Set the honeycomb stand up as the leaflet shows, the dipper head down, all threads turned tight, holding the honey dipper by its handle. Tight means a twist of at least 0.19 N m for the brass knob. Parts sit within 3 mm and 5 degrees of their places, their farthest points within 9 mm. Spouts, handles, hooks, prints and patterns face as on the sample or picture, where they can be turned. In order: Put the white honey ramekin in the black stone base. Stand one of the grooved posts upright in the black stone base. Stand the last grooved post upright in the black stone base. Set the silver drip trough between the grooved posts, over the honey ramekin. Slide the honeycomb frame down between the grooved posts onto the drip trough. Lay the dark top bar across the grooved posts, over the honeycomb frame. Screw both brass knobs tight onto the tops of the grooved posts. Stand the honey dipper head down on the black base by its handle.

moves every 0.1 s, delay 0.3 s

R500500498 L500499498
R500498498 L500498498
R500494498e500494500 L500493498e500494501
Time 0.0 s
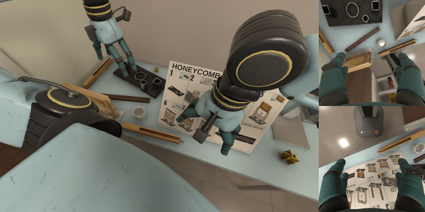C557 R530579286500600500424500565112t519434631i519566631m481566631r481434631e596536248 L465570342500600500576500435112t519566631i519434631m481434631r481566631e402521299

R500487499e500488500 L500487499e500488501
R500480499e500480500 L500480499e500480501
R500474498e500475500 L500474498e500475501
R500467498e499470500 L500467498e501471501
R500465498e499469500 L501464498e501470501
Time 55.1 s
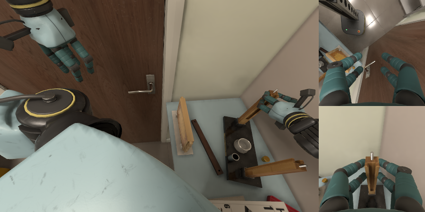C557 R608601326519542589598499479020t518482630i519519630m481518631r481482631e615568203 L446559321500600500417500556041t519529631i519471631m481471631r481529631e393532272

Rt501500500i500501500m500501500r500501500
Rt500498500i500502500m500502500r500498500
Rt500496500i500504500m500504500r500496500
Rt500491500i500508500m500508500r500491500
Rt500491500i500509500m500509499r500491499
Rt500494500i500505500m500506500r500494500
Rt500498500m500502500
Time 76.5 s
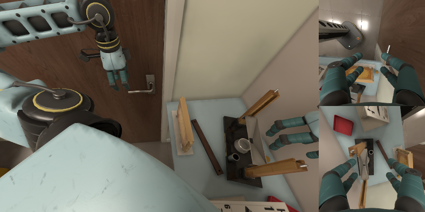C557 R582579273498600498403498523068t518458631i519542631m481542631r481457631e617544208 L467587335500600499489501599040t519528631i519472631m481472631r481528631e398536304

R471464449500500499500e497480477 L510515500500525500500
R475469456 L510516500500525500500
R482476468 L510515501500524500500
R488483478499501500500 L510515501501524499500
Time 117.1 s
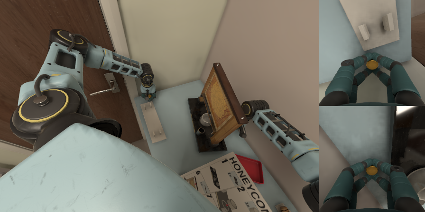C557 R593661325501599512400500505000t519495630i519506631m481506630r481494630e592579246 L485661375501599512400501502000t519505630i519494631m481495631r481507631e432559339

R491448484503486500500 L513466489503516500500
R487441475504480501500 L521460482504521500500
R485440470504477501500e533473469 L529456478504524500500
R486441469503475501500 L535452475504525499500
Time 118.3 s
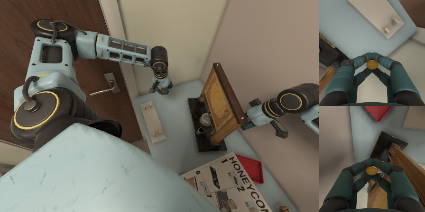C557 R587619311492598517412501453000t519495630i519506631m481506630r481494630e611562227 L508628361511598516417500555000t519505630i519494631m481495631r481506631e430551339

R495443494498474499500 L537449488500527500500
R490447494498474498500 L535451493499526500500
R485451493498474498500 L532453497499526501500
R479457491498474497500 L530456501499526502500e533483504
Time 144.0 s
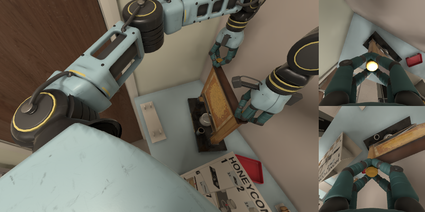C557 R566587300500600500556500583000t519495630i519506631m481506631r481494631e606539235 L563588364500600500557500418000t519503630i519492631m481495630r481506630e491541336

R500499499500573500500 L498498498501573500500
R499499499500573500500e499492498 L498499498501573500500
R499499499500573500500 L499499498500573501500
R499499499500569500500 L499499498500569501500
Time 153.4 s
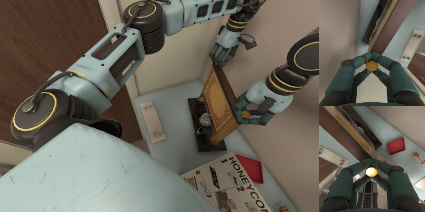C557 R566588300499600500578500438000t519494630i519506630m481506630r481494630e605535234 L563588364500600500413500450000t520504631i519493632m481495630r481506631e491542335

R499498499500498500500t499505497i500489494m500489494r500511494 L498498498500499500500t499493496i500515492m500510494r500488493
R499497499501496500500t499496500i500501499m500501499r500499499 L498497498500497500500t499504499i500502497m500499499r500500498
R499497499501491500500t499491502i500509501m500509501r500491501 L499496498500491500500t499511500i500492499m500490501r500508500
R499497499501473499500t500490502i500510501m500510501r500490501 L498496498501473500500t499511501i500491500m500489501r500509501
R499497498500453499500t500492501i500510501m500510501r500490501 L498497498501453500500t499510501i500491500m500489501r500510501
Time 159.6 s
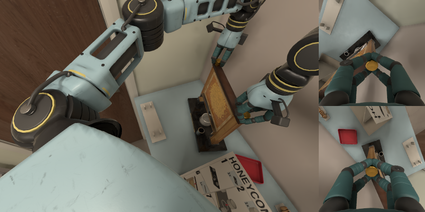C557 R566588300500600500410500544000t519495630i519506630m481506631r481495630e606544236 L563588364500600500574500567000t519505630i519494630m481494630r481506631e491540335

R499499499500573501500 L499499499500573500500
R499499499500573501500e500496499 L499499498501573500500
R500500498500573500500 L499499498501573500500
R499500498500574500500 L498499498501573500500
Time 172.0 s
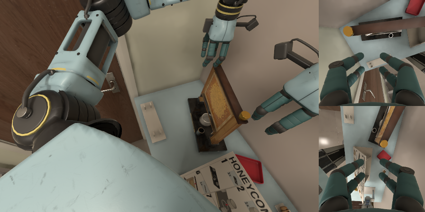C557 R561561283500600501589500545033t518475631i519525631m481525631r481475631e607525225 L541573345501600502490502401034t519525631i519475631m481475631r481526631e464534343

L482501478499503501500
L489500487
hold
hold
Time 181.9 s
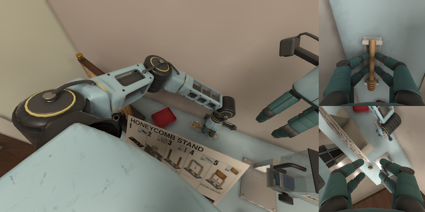C557 R560559282500600500588500548033t518475631i519525631m481525631r481475631e606524225 L565661319501600500451500413009t519513631i519488632m481487631r481513631e496574330

L498479499t500487494i500520491m500518491r500482491
L497461499498499497500m500518491
L494445498496497493500
L490433498494495488500m500517492
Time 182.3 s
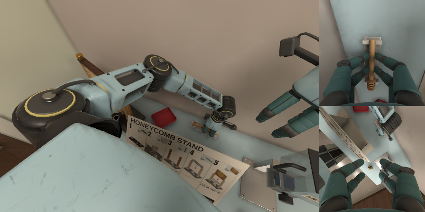C557 R560559282500600500588500548033t518475631i519525631m481525631r481475631e606525225 L565659319501600500451500413006t519512630i519489631m481488630r481511631e495572331

L485428497492494485500
L481426496491493483500
L478426494490492481500
L476426493490492480500
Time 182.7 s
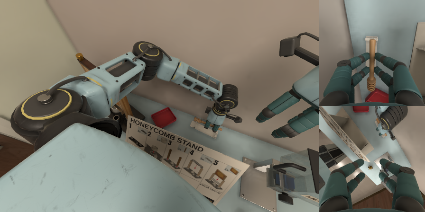C557 R560559282500600500588500548033t518475631i519525631m481525631r481475631e606525225 L563640319511599495454501411006t519512630i519489631m481489630r481511631e485564339

L475427493491492480500
L475427493491492480500e438482505
L475428493492492479500e439481500
L476428493492492479500
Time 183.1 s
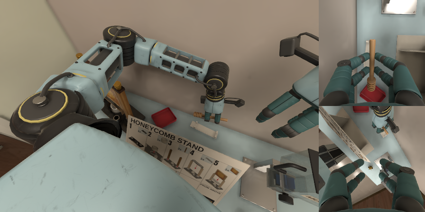C557 R560559282500600500588500548033t518475631i519525631m481525631r481475631e606525225 L558619317531594488461501408006t519512630i519489631m481489630r481511631e470558344

L476428492492492479500
L476428492493492478500
L477430492494492478500
L479437492495493480500
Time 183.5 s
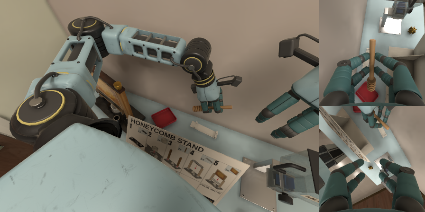C557 R560559282500600500588500548033t518475631i519525631m481525631r481475631e607525225 L550594315555582484471501404006t519512630i519489631m481489630r481511631e446552344

L482445493496494483500
L487458494497496487500
L491471496497497491500
hold
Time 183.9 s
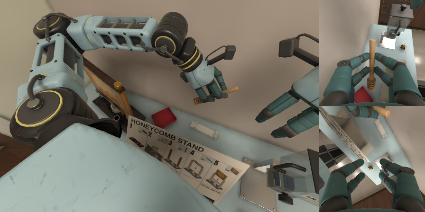C557 R560559282500600500588500548033t518475631i519525631m481525631r481475631e607525225 L543573313573567485480501402006t519512630i519489631m481489630r481511631e430549339

L498492498499499497500
hold
hold
hold
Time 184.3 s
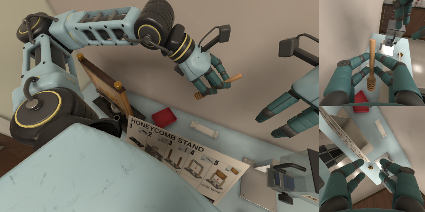C557 R560559282500600500588500548033t518475631i519525631m481525631r481475631e607525225 L541566312578561486482500402006t519512630i519489631m481489630r481511631e426549337

hold
hold
hold
L501500498t500489496r500482491
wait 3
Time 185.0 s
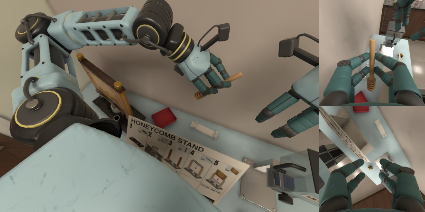C557 R560559282500600500588500548033t518475631i519525631m481525631r481475631e607525225 L541565312579560486483500402006t519512630i519489631m481489630r481511631e425549337

hold
B500500503
B498501510
B496503521
B494505533
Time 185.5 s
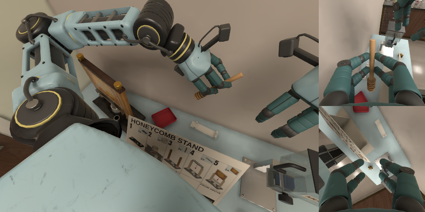C557 R560559282500600500588500548033t518475631i519525631m481525631r481475631e607525225 L542565312579560486482500402006t519512630i519489631m481489630r481511630e426549337

B493506543
B491507552
B489508561
B488508568
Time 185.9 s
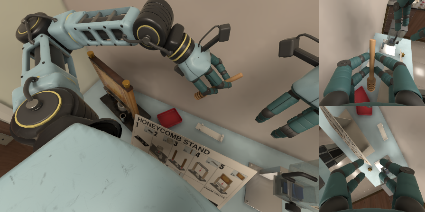C557 R560559282500600500588500548033t518475631i519525631m481525631r481475631e606525225 L541565312579560486483500402006t519512630i519489631m481489630r481511630e425549337

B487509573
B487509576
B486510578
B486510579
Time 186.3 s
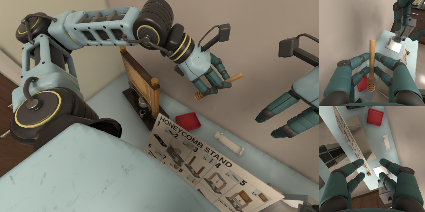C557 R560559282500600500588500548033t518475631i519525631m481525631r481475631e607525222 L541565312579560486482500402006t519512630i519489631m481489630r481511630e429548338

B486510577
B487509574
B488508570
B489507564
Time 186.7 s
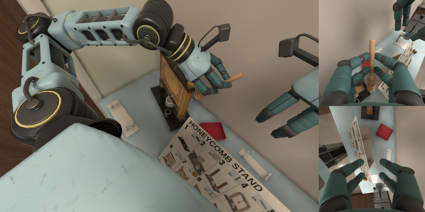C557 R560559282500600500588500548033t518475631i519525631m481525631r481475631e607525225 L541565312579560486482500402006t519512630i519489631m481489630r481511630e426549336

B490507556
B492506547
B494505537
B496504526
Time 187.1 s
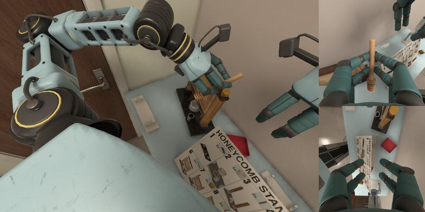C557 R560559282500600500588500548033t518475631i519525631m481525631r481475631e608525222 L542565312579560486482500402006t519512630i519489631m481489630r481511630e429549338

B498502515
hold
hold
hold
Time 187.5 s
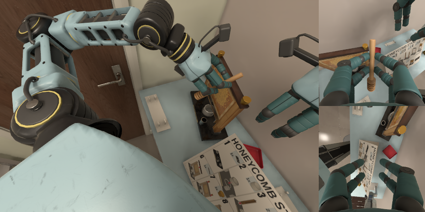C557 R561559282500600500588500548033t518475631i519525631m481525631r481475631e608525225 L542565312579560486482500402006t519512630i519489631m481489630r481511630e426549337

hold
hold
L500507501500500497500
L504516505499500494500
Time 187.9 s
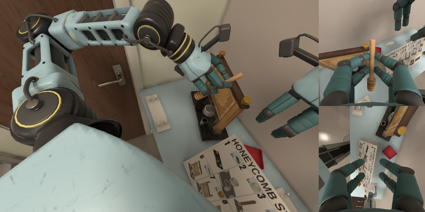C557 R560559282500600500588500548033t518475631i519525631m481525631r481475631e606525225 L541566312579560486482500402006t519512630i519489631m481489630r481511630e425549337

L509532512498500490500
L512545517498500487500
L512556520498499487500
L510562520498498488500
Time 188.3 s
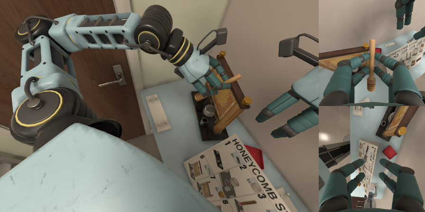C557 R560559282500600500588500548033t518475631i519525631m481525631r481475631e607525225 L543570314582556485482500402006t519512630i519489631m481489630r481511630e424551336

L508566518499497491500
L508568516500496492500
L509569514500494492500
L512567511499494490500
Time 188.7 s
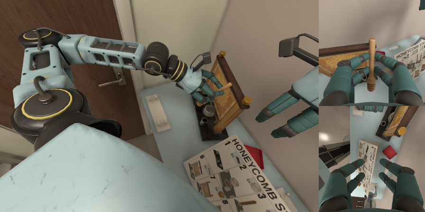C557 R560559282500600500588500548033t518475631i519525631m481525631r481475631e607525225 L547588321589544485484499401006t519512630i519489631m481489630r481511630e422557335

L514560507499494487500
L515551506499493484500
L516543506499491482500
L515538507499490480500
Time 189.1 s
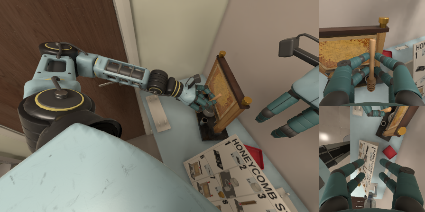C557 R560559282500600500588500548033t518475631i519525631m481525631r481475631e607525225 L551609325594534490489500401006t519512630i519489631m481488630r481511630e426569335

L512533506499490481500e510563457
L509528505499491483500e512548464
L507521503500492486500e512533474
L504515502500494490500
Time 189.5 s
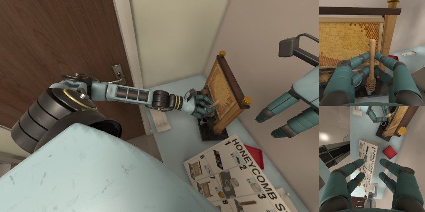C557 R560559282500600500588500548033t518475631i519525631m481525631r481475631e607525225 L557621327599514497497500400006t519512630i519489631m481489630r481511630e429592323

L502509500500496494500
hold
L500502499
hold
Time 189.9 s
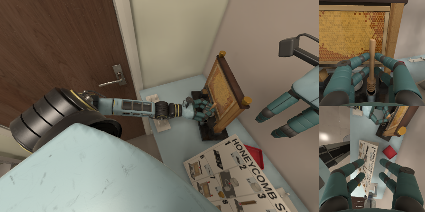C557 R560559282500600500588500548033t518475631i519525631m481525631r481475631e607525225 L558626328600501504504500400006t519512630i519489631m481489630r481511630e431601317

hold
hold
L500502499
L501504499499500499500
L501507499e506499505
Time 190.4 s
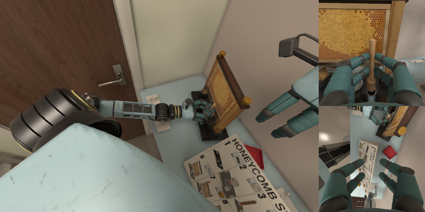C557 R560559282500600500588500548033t518475631i519525631m481525631r481475631e607525225 L559627328600500505505500400006t519512630i519489631m481489630r481511630e432602316

L501509499
L500510499
L500510499
L500510499e505498505
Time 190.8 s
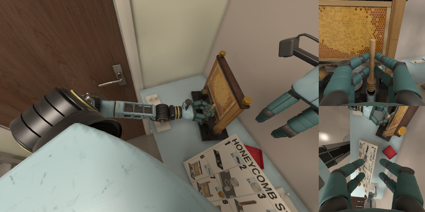C557 R560559282500600500588500548033t518475631i519525631m481525631r481475631e607525225 L559629328600499505505499400006t519512630i519489631m481489630r481511630e433602316

L500509499
hold
hold
hold
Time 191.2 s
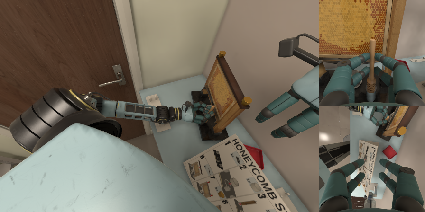C557 R560559282500600500588500548033t518475631i519525631m481525631r481475631e607525225 L559632328600499505505499400006t519512630i519489631m481489630r481511630e435601318

L499500499
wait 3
L500505499
L500511499
L500516499
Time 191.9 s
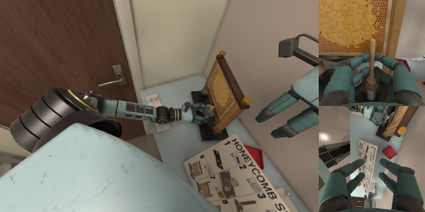C557 R560559282500600500588500548033t518475631i519525631m481525631r481475631e607525225 L559633329600499505505499400006t519512630i519489631m481489630r481511630e435601318

L500518499
L500516499
L499513498500500501500
L499508499
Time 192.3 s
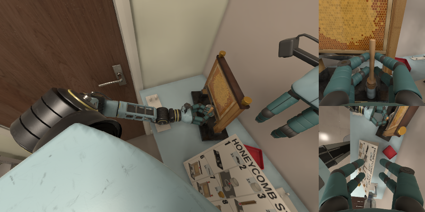C557 R560559282500600500588500548033t518475631i519525631m481525631r481475631e607525225 L559637329600499505505499400006t519512630i519489631m481489630r481511630e437602318

hold
hold
hold
Lt500492497i500513494m500514494r500486493
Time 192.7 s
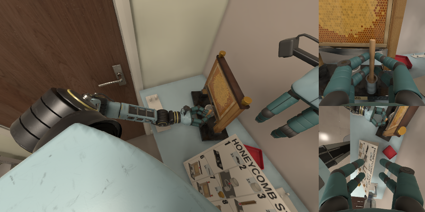C557 R560559282500600500588500548033t518475631i519525631m481525631r481475631e607525225 L559641329600500505505499400006t519512630i519489631m481489630r481511630e438603318

L500500499t500497499i500505498m500505498r500495498
Lt500501500i500499500m500499500r500501500
Lt500503500i500497500m500497500r500503500
Lt500505500i500495500m500495500r500505500
L499499499t500508500i500492500m500492500r500508500
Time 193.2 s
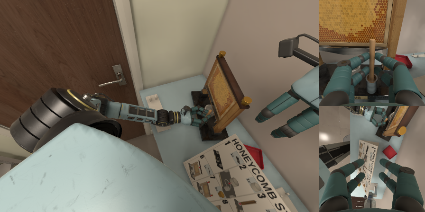C557 R560559282500600500588500548033t518475631i519525631m481525631r481475631e607525225 L559641329600500505505499400008t519512631i519488631m481487630r481512631e438603318

Lt500506500m500494500
Li500496500r500504500
hold
hold
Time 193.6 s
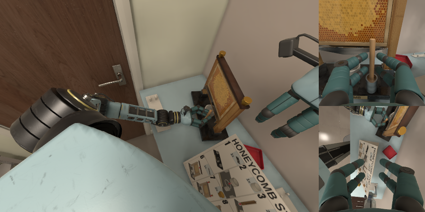C557 R560559282500600500588500548033t518475631i519525631m481525631r481475631e607525225 L559641329600500505505498400021t519519631i519482631m481482631r481518631e438603318

hold
hold
hold
L494497498
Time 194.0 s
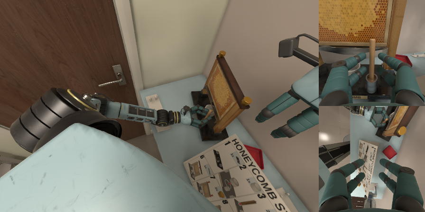C557 R560559282500600500588500548033t518475631i519525631m481525631r481475631e607525225 L559641329600500505505498400025t519521631i519480631m481479631r481520631e438603318

L486494498
L472488497
L461484497
L458482497
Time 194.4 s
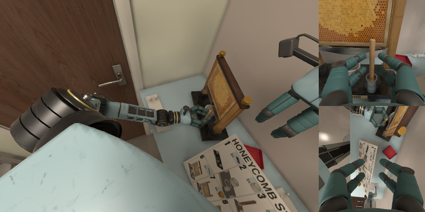C557 R560559282500600500588500548033t518475631i519525631m481525631r481475631e607525225 L558641328600500505505498400025t519521631i519480631m481479631r481520631e437603318

L461484497
L470487497
L480491498
L489494498
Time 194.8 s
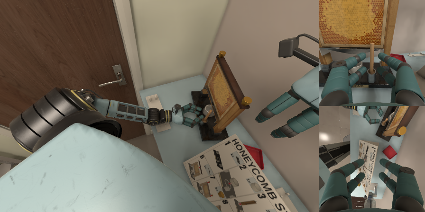C557 R560559282500600500588500548033t518475631i519525631m481525631r481475631e607525225 L547636328600501505505499400025t519521631i519480631m481479631r481520631e428598318

hold
hold
hold
hold
